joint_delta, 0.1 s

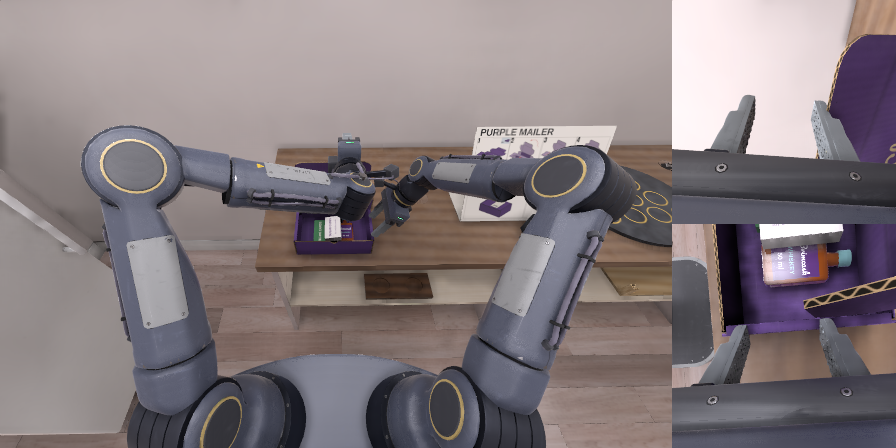R joints 10 47 14 85 -3 49 -90, 537 -117 883, 0 47 -88, 100 1 0, 61. L joints -10 46 39 102 -130 70 22, 599 -27 1107, 97 1 -24, -24 0 -97, 49. Torso joints 505. Base. Head 0 52. Camera 46 -1 1512, 61 0 -79, 0 -100 0

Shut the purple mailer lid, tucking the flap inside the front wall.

R500507498498497495499500 L499512504560488547547502 T499 B500500500 E500500
